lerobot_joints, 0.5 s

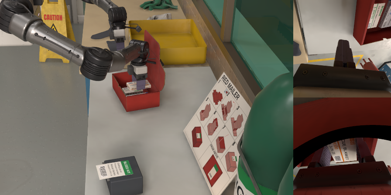R joints 68 30 -88 92 71 -81 48, 528 -128 893, -1 0 -100, 24 -97 0, 55. L joints 65 44 -83 115 72 -70 72, 457 127 949, 7 -29 -95, 3 -95 30, 0. Torso joints 396. Camera 413 -1868 1827, 8 86 -50, 100 -8 1
{"right_j1.pos": 67.7, "right_j2.pos": 30.5, "right_j3.pos": -88.2, "right_j4.pos": 91.6, "right_j5.pos": 70.6, "right_j6.pos": -81.4, "right_j7.pos": 48.3, "right_grip.pos": 59, "left_j1.pos": 65.4, "left_j2.pos": 44.1, "left_j3.pos": -83.0, "left_j4.pos": 114.7, "left_j5.pos": 71.9, "left_j6.pos": -70.4, "left_j7.pos": 71.8, "left_grip.pos": 0, "t1.pos": 396.2}

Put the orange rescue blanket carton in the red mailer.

{"right_j1.pos": 63.3, "right_j2.pos": 28.2, "right_j3.pos": -89.5, "right_j4.pos": 86.1, "right_j5.pos": 66.7, "right_j6.pos": -76.8, "right_j7.pos": 46.6, "right_grip.pos": 74, "left_j1.pos": 65.3, "left_j2.pos": 44.0, "left_j3.pos": -83.0, "left_j4.pos": 114.7, "left_j5.pos": 71.9, "left_j6.pos": -70.4, "left_j7.pos": 71.8, "left_grip.pos": 0, "t1.pos": 396.3}
